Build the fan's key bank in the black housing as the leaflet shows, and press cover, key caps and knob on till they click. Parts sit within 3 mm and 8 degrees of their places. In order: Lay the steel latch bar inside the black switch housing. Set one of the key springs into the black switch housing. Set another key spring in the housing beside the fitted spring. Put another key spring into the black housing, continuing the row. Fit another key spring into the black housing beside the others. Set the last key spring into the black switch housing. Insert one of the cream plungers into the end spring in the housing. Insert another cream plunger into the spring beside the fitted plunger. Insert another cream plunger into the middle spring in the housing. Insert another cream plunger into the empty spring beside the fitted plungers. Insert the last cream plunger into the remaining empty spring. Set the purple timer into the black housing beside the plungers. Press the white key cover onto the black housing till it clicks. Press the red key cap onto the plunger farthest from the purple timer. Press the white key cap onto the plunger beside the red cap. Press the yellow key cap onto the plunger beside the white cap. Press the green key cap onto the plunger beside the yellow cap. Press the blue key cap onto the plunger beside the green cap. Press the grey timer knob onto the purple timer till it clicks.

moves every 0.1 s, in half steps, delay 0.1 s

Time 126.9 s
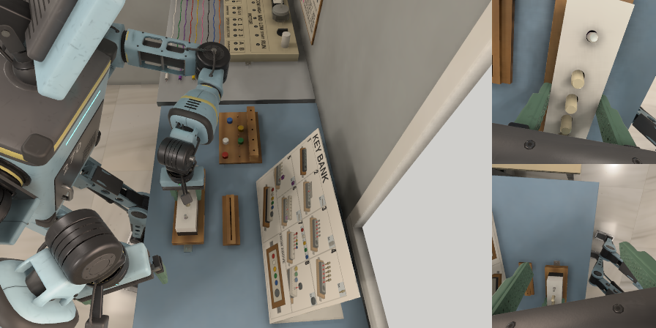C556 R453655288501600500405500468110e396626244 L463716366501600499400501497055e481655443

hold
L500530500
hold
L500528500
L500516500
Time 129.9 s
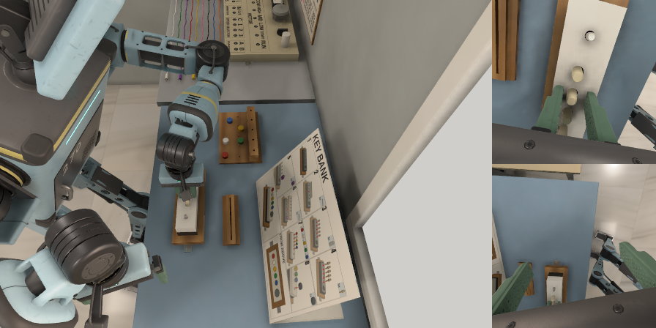C556 R453655289501600500405500468110e396626244 L463711366501600498400501497028e481653443

hold
hold
hold
hold
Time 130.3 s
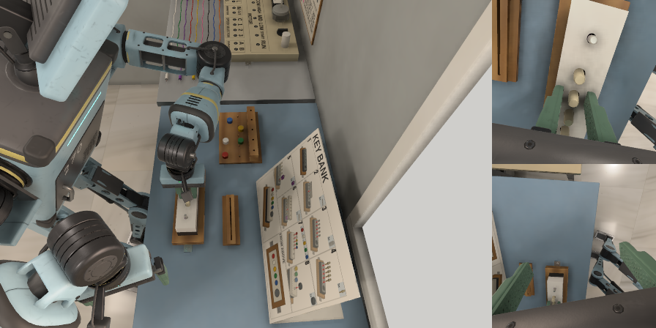C556 R454655288500600500405500468110e396626244 L463711366501600498400501497027e481653443

L496500504
L494494506
L494474504
L500456504
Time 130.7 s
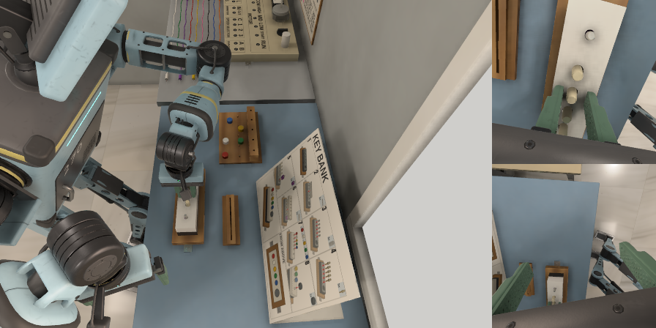C556 R454655288500600500405500468110e396626244 L463709367501600498400501497028e482652443

L509454515500494502500
L518464531500488502500
L534480558500482500500
L545496579502476500500e495492586
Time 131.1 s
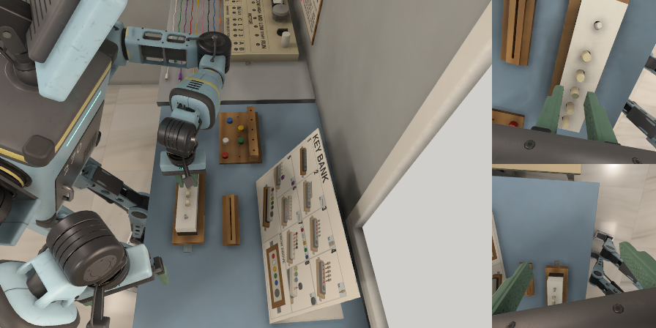C556 R454655288500600500405500468110e396626244 L467701374501600498401501489028e482648451

L551514589502474500500e488502595
L551530589500474500500e482510595
L547544587500472502500e475518592
L545550585500470502500e471520584
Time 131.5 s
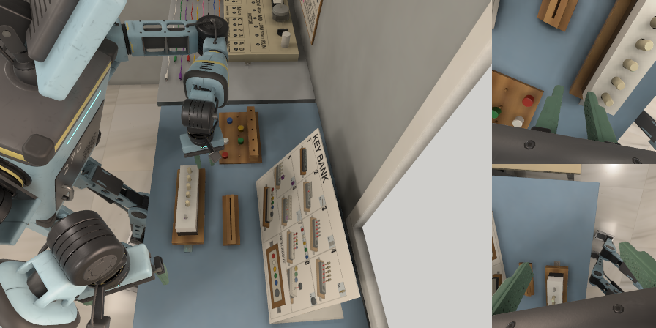C556 R454655288500600500405500468110e396626244 L478707393500600499405500468028e478650472

L545550581502472500500
R500502500 L541550576502474500500
L534538562502478500500
L525526547502482500500
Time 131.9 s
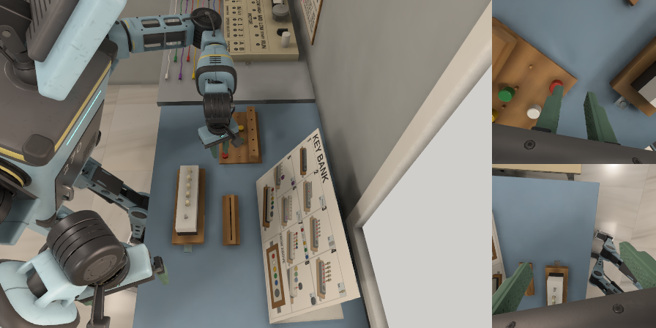C556 R454655288500600500405500468110e396626244 L487717410500600500413500450028e471654486

L511514523
L504504508
hold
hold
L502512496
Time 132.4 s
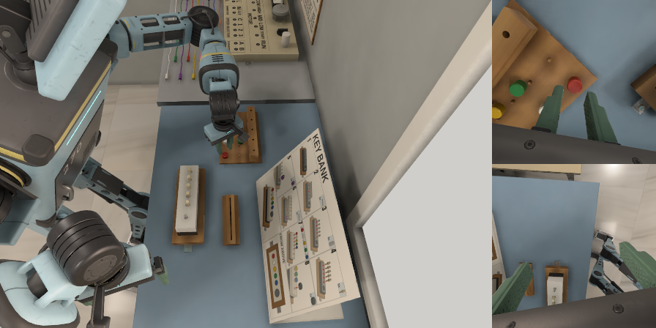C556 R454655288500600500405500468110e396626244 L488719413500600500415500447028e470655488

L504524494
L502530496
L500526498
L500518500
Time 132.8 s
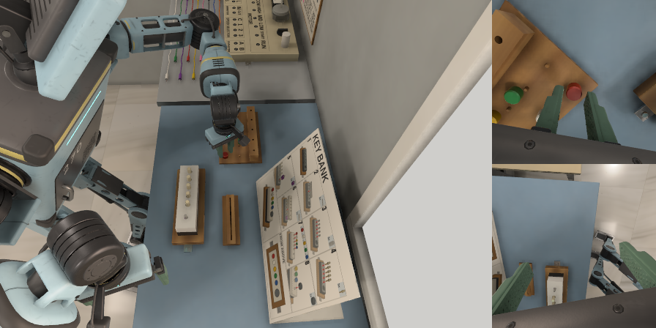C556 R454655288500600500405500468110e396626244 L489724412500600500415500447028e470657487

L500510500
L500506500
L500504500
hold
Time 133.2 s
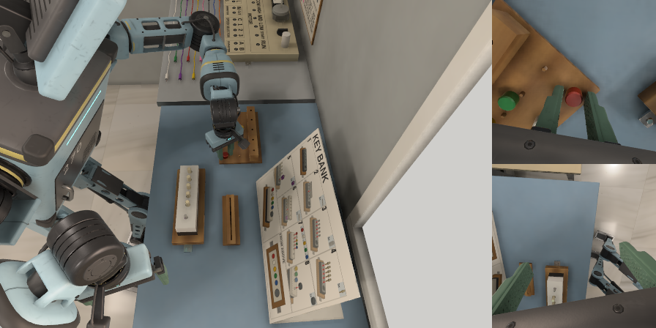C556 R454655288500600500405500468110e396626244 L489726412500600500415500447028e470658487

hold
L500500500498498500472
hold
L500500500500500500500
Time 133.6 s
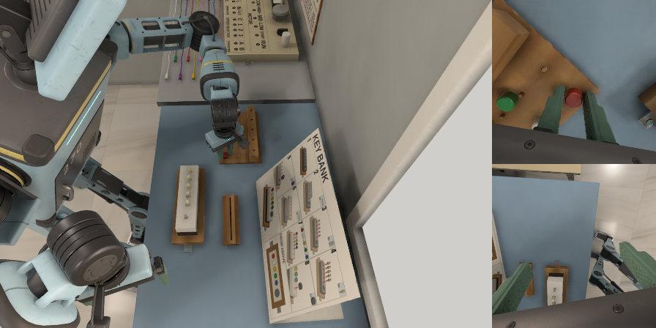C556 R454655288500600500405500468110e396626244 L489726412500600499416499446020e470658487

hold
hold
hold
L500480500e502484504
L498458500
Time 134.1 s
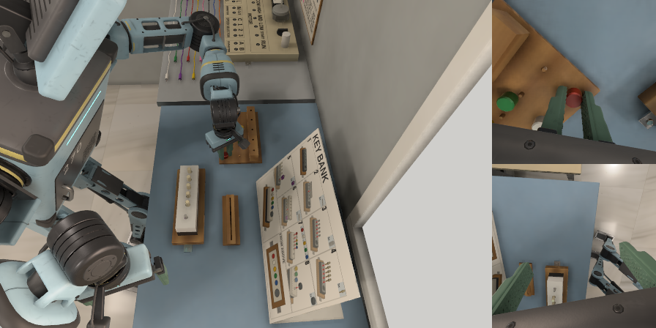C556 R454655288500600500405500468110e396626244 L489726412500600500415500447020e470657487

L492448492500496500500
L481446481500490500500
L466446464500486500500
L451448449500484500500
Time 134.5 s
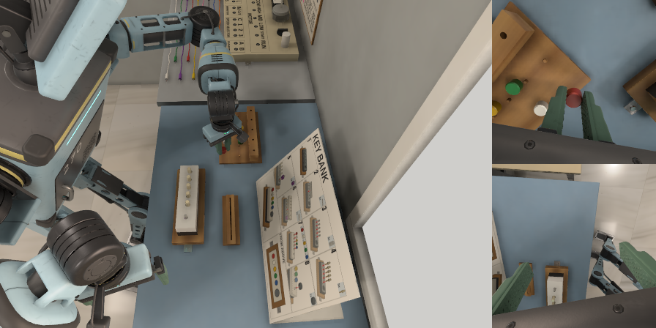C556 R454655288500600500405500468110e396626244 L486714409501600499418500442020e472653485

L440454439500484500500
L438460438500484502500e527484442
L436472438498484502500
L440484439498486500500
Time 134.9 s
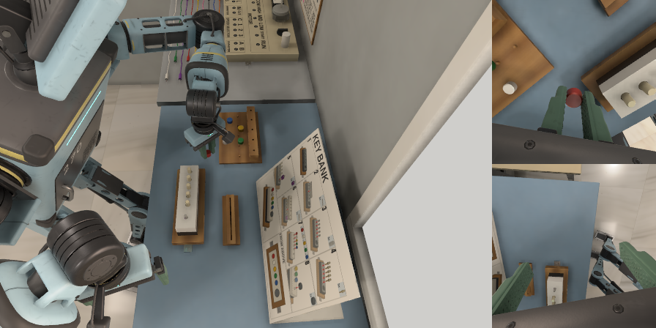C556 R454655288500600500405500468110e396626244 L473704396500600499426500433020e478650473

L451494451498490500500
L466498464498492500500
L481500481
hold
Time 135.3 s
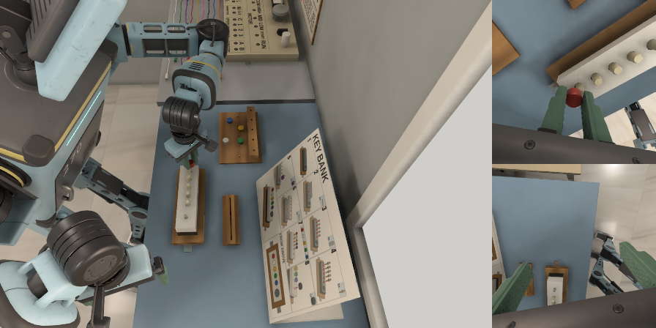C556 R454655288500600500405500468110e396626244 L463703387500600498431499427020e480651464

hold
hold
L500504500
L500510500
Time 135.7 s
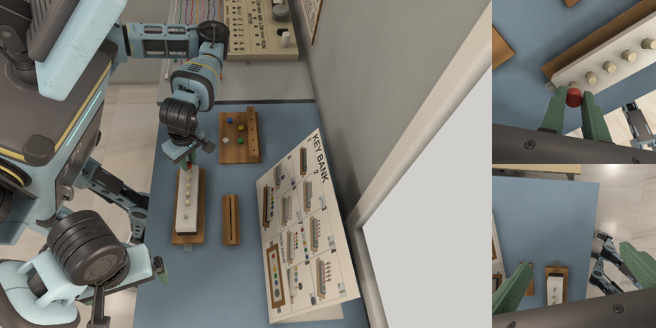C556 R454655288500600500405500468110e396626244 L463703386500600498431498427020e480651464

L502512500
L502512500
L500512500
L500514500
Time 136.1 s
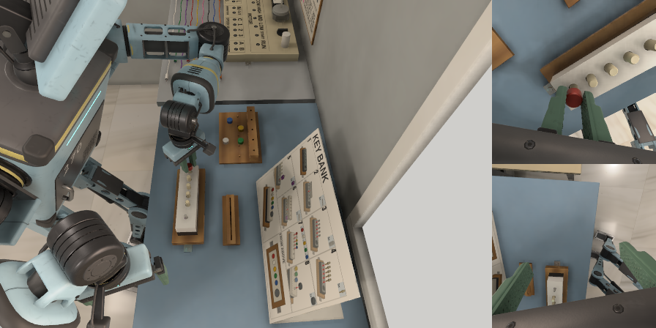C556 R454655288500600500405500468110e396626244 L463705386500600498431498427020e480653464

hold
hold
L500500500
hold
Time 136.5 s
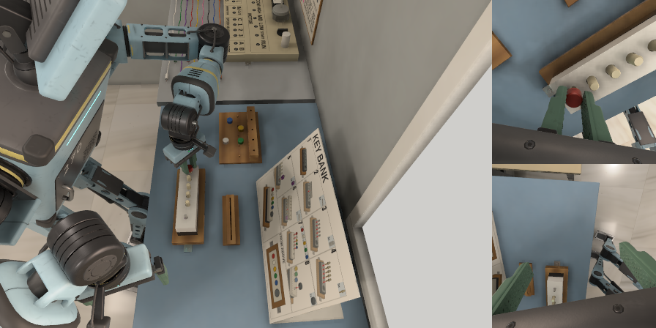C556 R454655288500600500405500468110e396626244 L463707386500600498431498427020e480653464

L500502500
L500508500
L500514500
L500518500
L500524500
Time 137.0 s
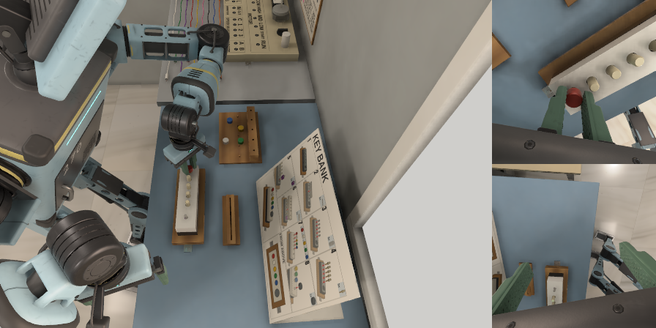C556 R453655288501600500405500468110e396626244 L463708386501600497431499427020e480654464

hold
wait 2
L500510502
L500506502502500502510
L500504500502500502508
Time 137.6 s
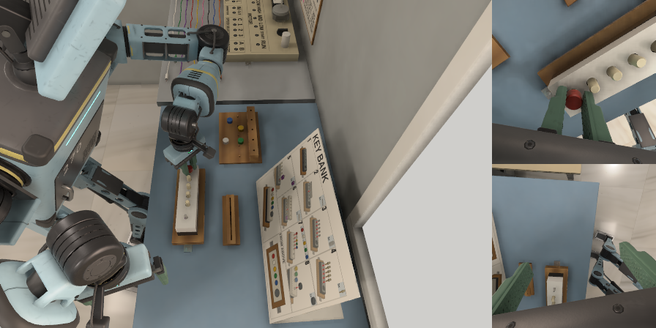C556 R454655288500600500405500468110e396626244 L463709386501600497431499427020e480655464

hold
hold
L500496500
L500478500
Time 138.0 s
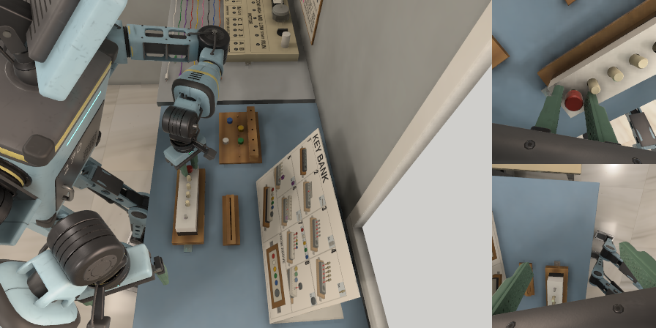C556 R454655288500600500405500468110e396626244 L463709386500600498431499427028e480655464

L502460502e504472504
L507456512500502500500e501468514
L516464527500506500500e496474530
L531480550500510502500
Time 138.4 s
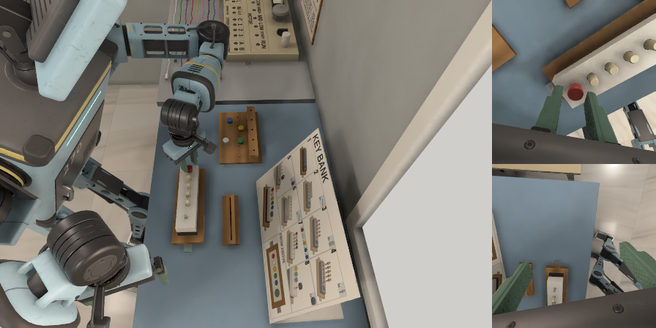C556 R454655288501600500405500468110e396626244 L464701388500600498430499428028e480649467

L544500571500512502500
L551518581498512502500
L549532581500514502500
L549542579502514500500
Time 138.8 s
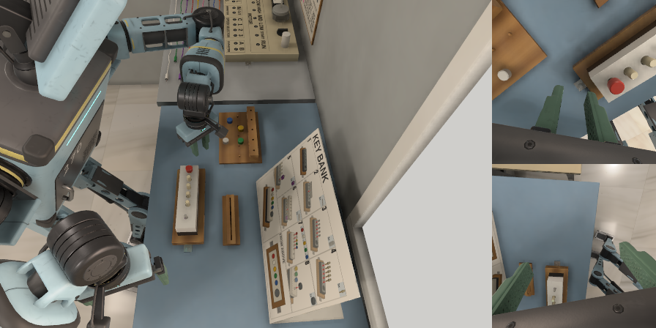C556 R454655288500600500405500468110e396626244 L474702404498600498424497435028e473650485

L549548577502514498500
L547552575502512498500e463508556
L542548570502512498500e467504546
L535538556502510498500e474504534
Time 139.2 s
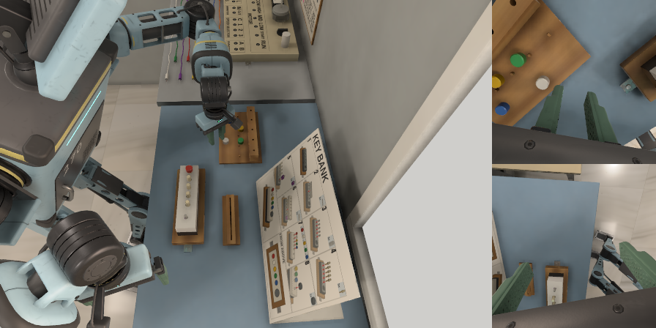C556 R454655288500600500405500468110e396626244 L485713420499600499418499443028e465652497

L526528538500508498500
L513516519
L504504506
hold
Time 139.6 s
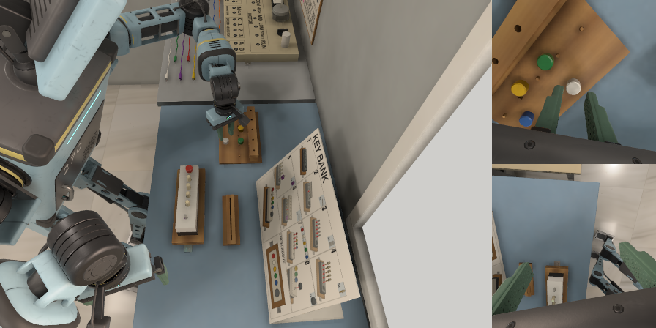C556 R454655288500600500405500468110e396626244 L489718428500600499415500447028e462653500

hold
L500514500502500500500
L498528500
L498532500
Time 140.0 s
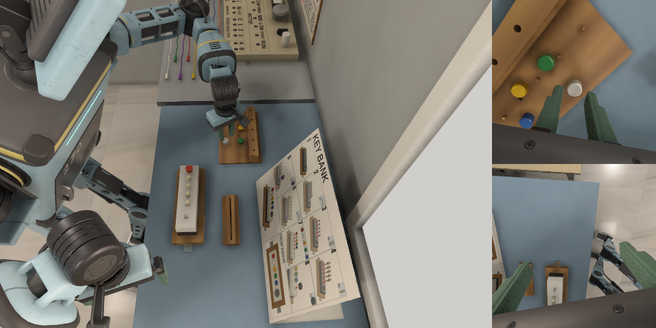C556 R454655288500600500405500468110e396626244 L489721428500600500415500447028e462654500

L500526500
L500518500
L500510500
L500506500
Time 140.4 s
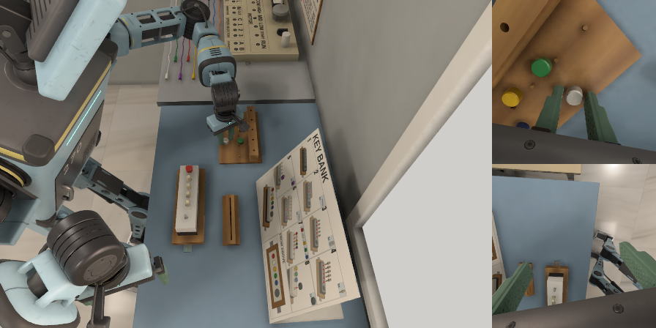C556 R454655288500600500405500468110e396626244 L489725428500600500415500447028e462656499

hold
hold
L500500500500500500472
hold
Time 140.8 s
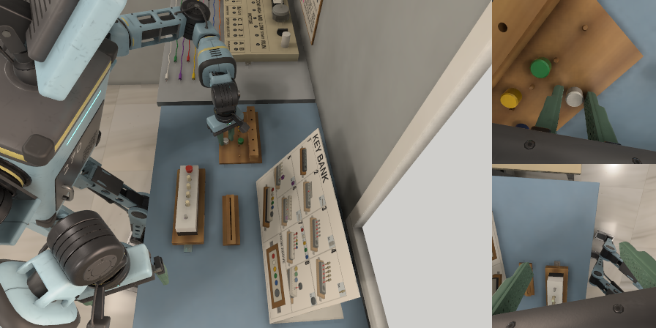C556 R454655288500600500405500468110e396626244 L489726428500600500415500447026e462656499

hold
hold
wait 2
L500480500
L498458496
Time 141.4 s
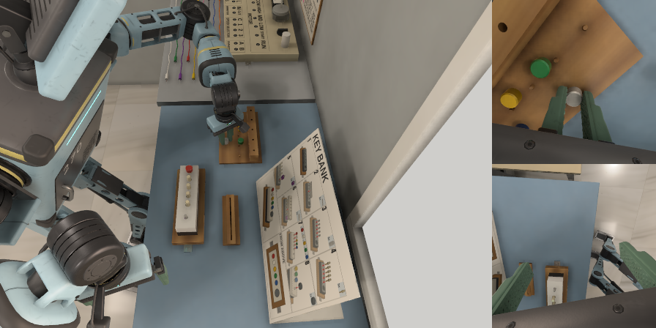C556 R454655288500600500405500468110e396626244 L489725428500600500415500447019e462656500

L491444487
L484440473
L471440454500498502500e526476470
L460444434e535478456
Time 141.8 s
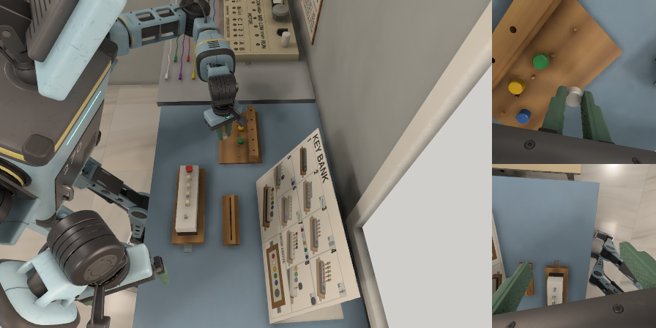C556 R454655288500600500405500468110e396626244 L486713423500600500415500447019e465651497

L457448424e541484441
L457452420e542486431
L459460418e540486427
L459464414
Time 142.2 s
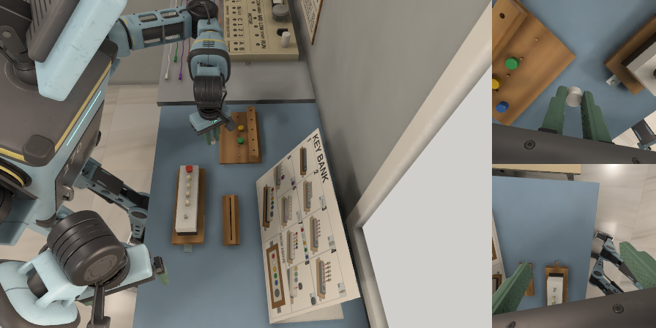C556 R454655288500600500405500468110e396626244 L477702407500600500416500446019e474648482

L457472410498502500500
L457484412
L459498420498502498500
L466512432
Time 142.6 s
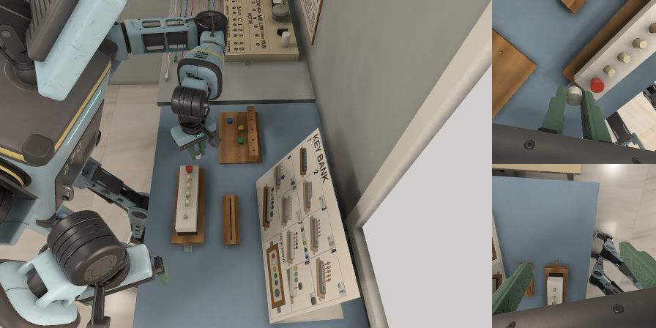C556 R454655288500600500405500468110e396626244 L468697388500600500415500447019e481647462

L477526457
L489534481e501514480
L498524494
hold
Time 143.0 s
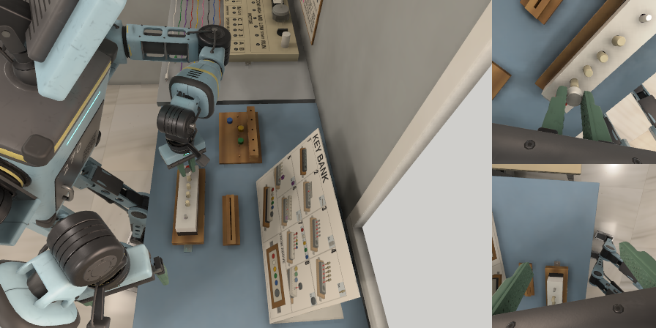C556 R454655288500600500405500468110e396626244 L463702379500600499415500447019e481650456

hold
hold
L500506500
L500512500
L500514500
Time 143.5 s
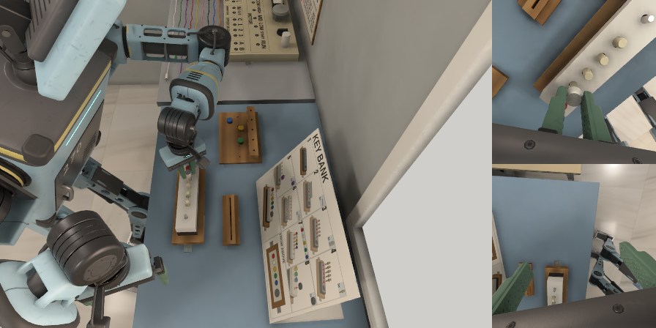C556 R454655288500600500405500468110e396626244 L463703379500600499415500447019e481650456

L500512500
L500512500
L500512500
L500508500
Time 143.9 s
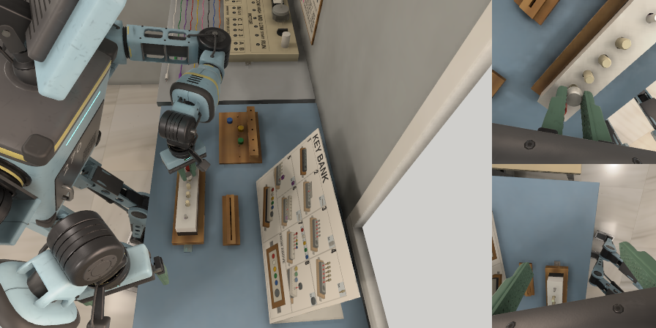C556 R454655288500600500405500468110e396626244 L463706379500600499415500447019e481652456

hold
hold
L500508500
L500514500
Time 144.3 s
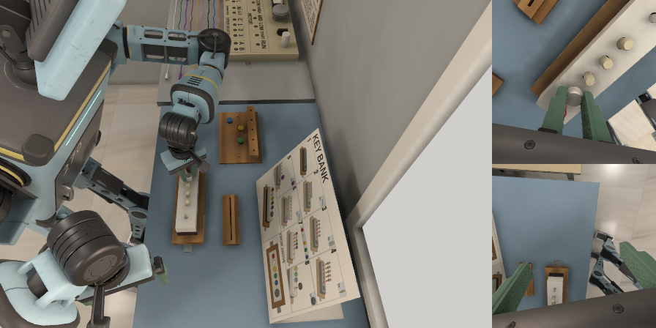C556 R454655288500600500405500468110e396626244 L463707379500600499415500447019e481652456

L500520502
L502524500
L500524502
L500522502
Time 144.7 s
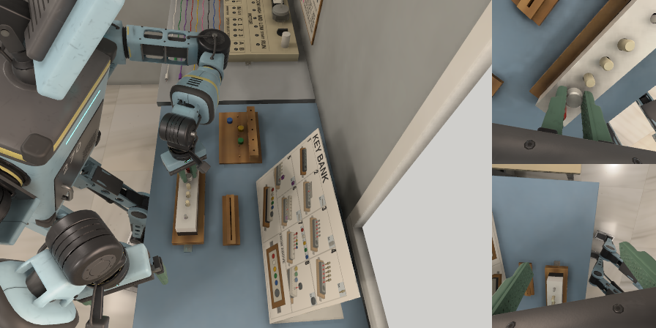C556 R453655288500600500405500468110e396626244 L463708379501600498415500447020e481653456

hold
hold
L500510502
L500506502502500500510
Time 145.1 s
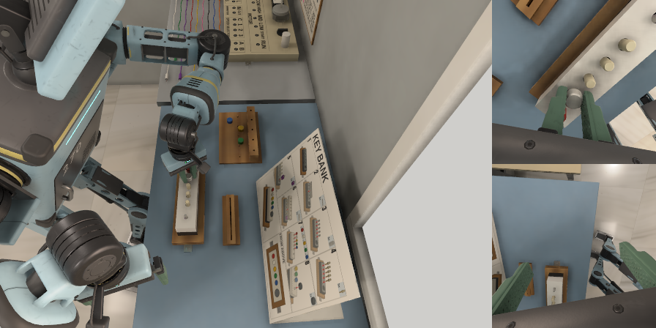C556 R453655288500600500405500468110e396626244 L463708379501600498415500447019e481653456

L500504502502500500509
hold
hold
L500496500
L500478500
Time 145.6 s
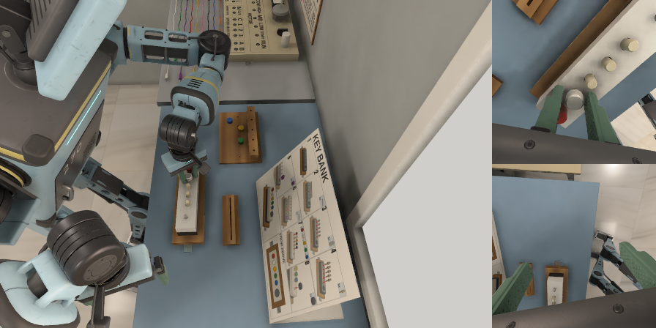C556 R454655288500600500405500468110e396626244 L463709380501600499415500447028e481653456

L500458502
L507454512498496498500
L518458527496490496500
L533474554496484494500
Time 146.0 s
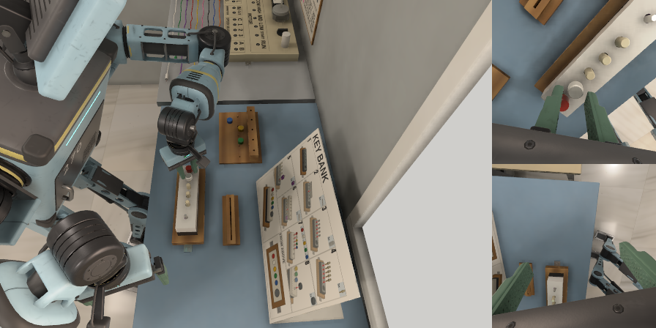C556 R454655288500600500405500468110e396626244 L464701381502600498416501445028e481649460

L545488575496482494500e481486591
L551504585494482494500e470494604
L553516585494480492500e462504602
L553526585494480492500e456510595
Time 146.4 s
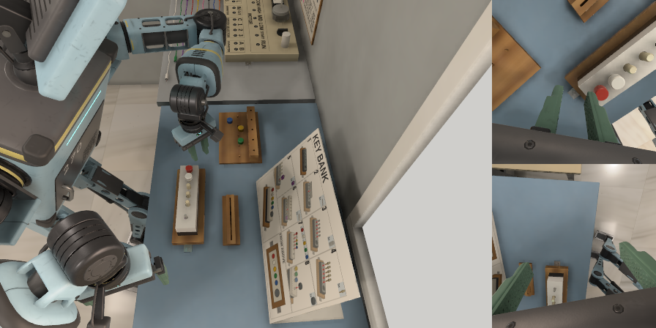C556 R454655288501600500405500468110e396626244 L475699398507600494425502434028e475648481

L551532585494480492500e451510587
L551536583494480492500
L551538581494480492500
L553540581494480492500
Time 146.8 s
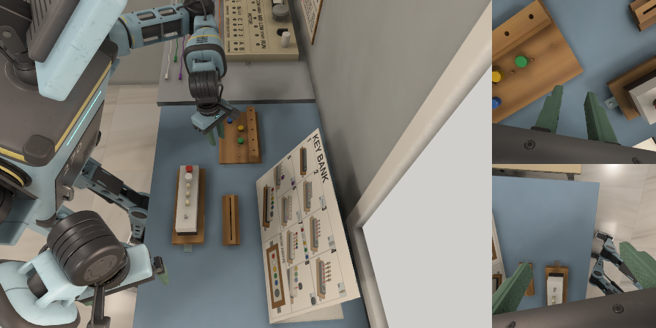C556 R454655288500600500405500468110e396626244 L486706416514599491436502423028e463650500

L553538579494480492500
L551536579496482492500
L547534575496482494500
L538526562496486496500
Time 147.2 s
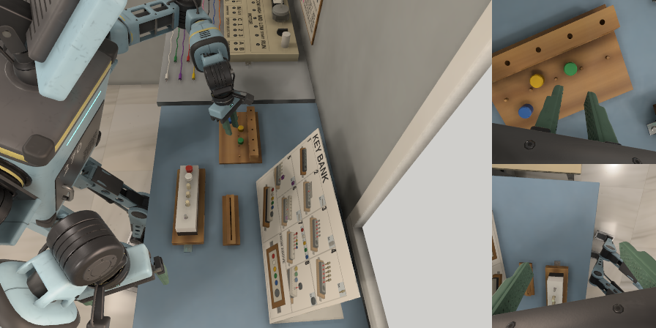C556 R454655288500600500405500468110e396626244 L496714431520597489446501416028e454652509

L529518542496490496500
L515510521498494496500
L504502508
hold
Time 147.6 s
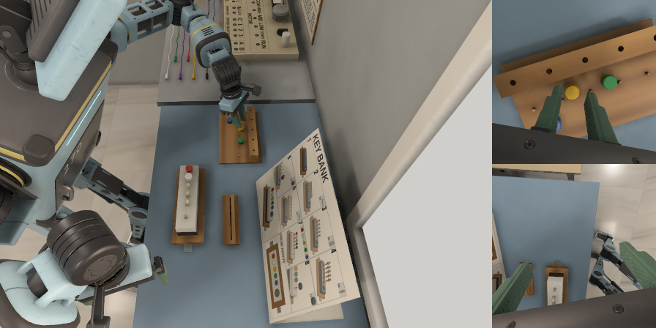C556 R454655288500600500405500468110e396626244 L503718442523596488453500412028e448652513

hold
L500514498
L500528498e506502496
L498532500
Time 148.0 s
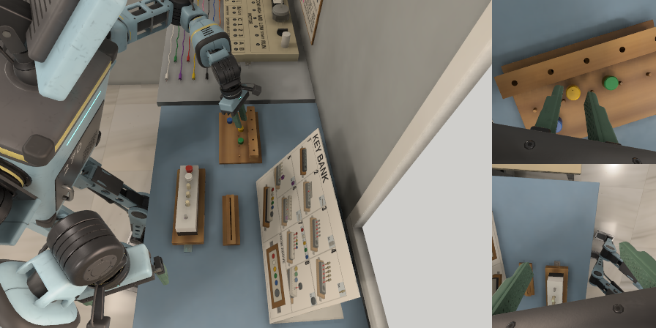C556 R454655288500600500405500468110e396626244 L502720441523596488453500412028e449653513

L500526500
L500518500
L500510500
L500506500
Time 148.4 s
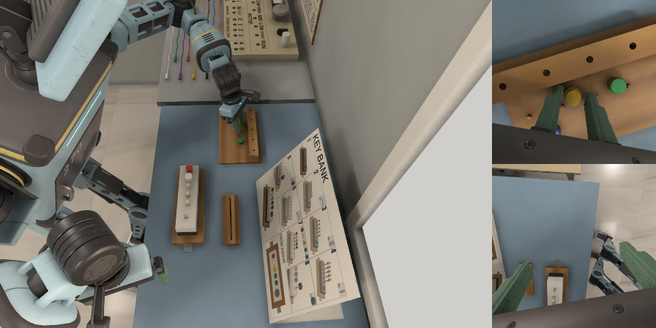C556 R454655288500600500405500468110e396626244 L503725441523596488453500412028e449654512

L500504500
hold
L500500500500500500472
hold
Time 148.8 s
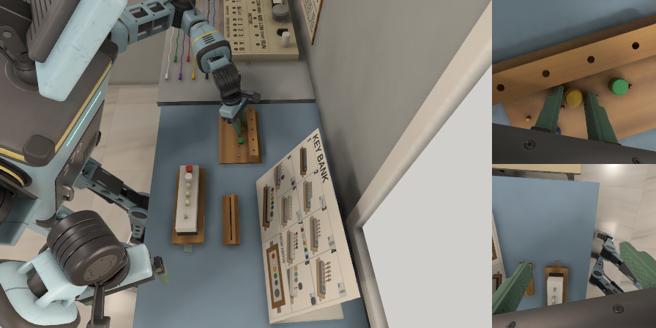C556 R454655288500600500405500468110e396626244 L502726441523596488453500412028e449654512

hold
hold
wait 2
L500478500
L498456498
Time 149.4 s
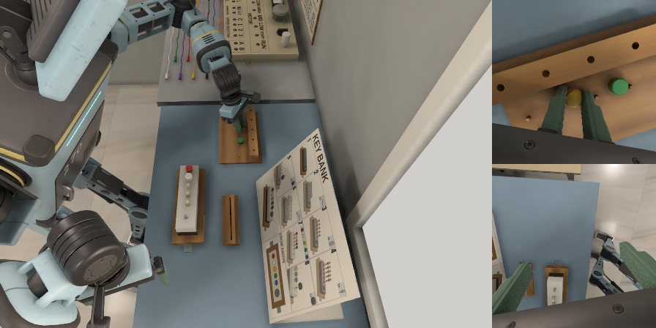C556 R454655288500600500405500468110e396626244 L502725441523597488453500412020e449653513

L491444487500508502500
L484442471500514502500
L471446448500520502500
L460452430500524502500
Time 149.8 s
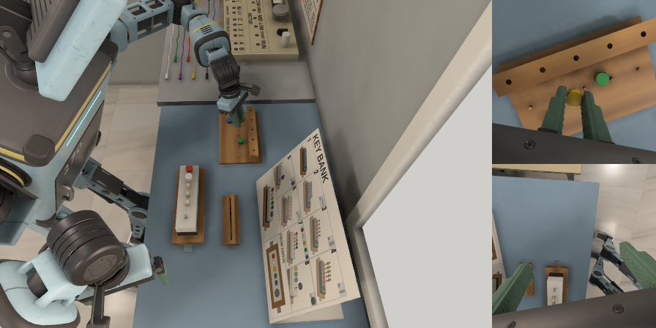C556 R454655288500600500405500468110e396626244 L500713437522597486447500415020e451650512

L453458419500526502500e542490463
L453464415500524502500e547490455
L453466415500524502500e551492445
L453468413500526500500
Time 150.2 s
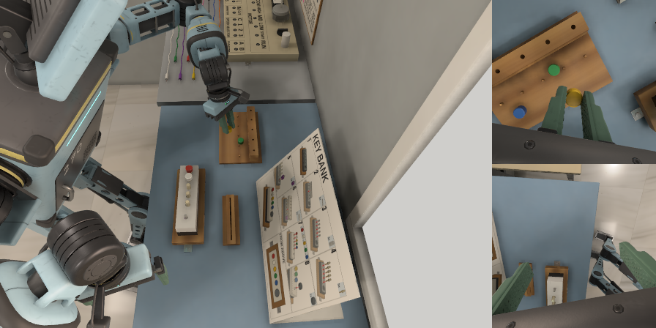C556 R454655288500600500405500468110e396626244 L490704419518597483432499427020e461648502

L453472413500526500500
L453474413500526500500
L453478411498528500500
L451482411498528500500e543492419
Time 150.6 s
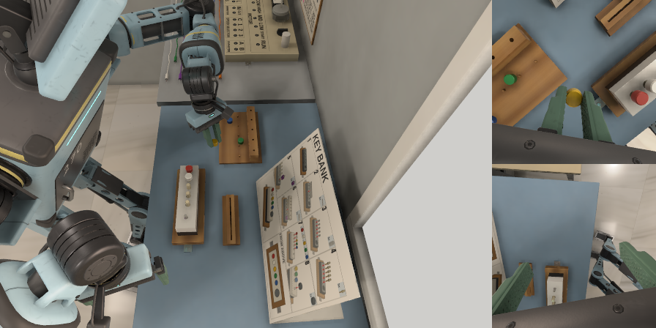C556 R454655288500600500405500468110e396626244 L479698400514597480419500442020e472648487

L451486411498528500500e539490414
L453494411498528498500e533498410
L457508418498526498500e525508414
L462522430498522498500e518514427
